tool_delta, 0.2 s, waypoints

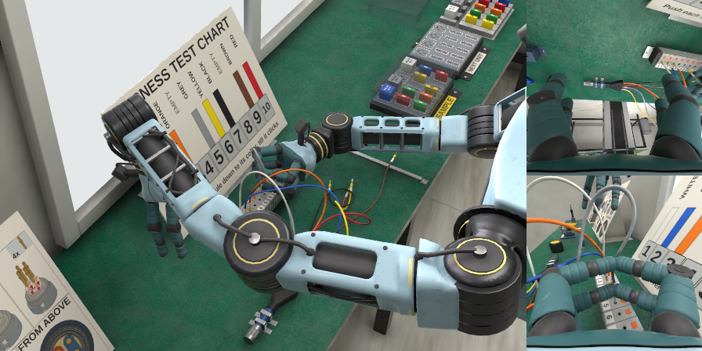R 5 1024 1024, -75 0 -67, -67 0 75, 0, tips 19 -4 109, 19 7 110, -19 5 108, -19 -6 108. L -115 949 857, 34 94 -4, 33 -8 94, 112, tips 19 66 131, 19 -66 131, -19 -66 131, -19 66 131. Base. Camera 1121, 1 70 71, 100 -1 0

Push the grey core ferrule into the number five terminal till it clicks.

R496500503500500500501t500509493i500486488m500489491r500511491 L500500500500500500500 B500500500
